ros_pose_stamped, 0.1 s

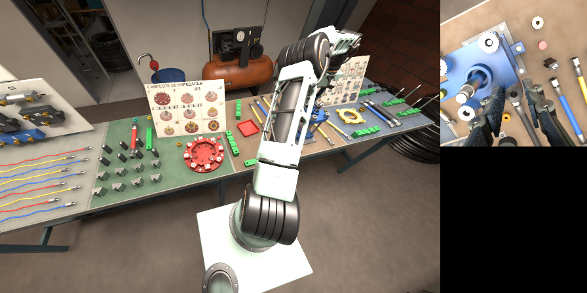R 462 -474 210, 1 0 -100, 16 99 0, 30. Base. Camera -11 116 704, 56 -15 -82, -26 -97 0
pose: {position: {x: 0.4621, y: -0.4740, z: 0.2095}, orientation: {x: 0.080, y: 0.997, z: 0.001, w: 0.003}}
gripper: {position: 0.0298}
base: {forward: 0.0000, left: 0.0000, turn_left: 0.000}

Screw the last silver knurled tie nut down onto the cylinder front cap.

pose: {position: {x: 0.4623, y: -0.4741, z: 0.2094}, orientation: {x: -0.181, y: 0.984, z: -0.003, w: 0.001}}
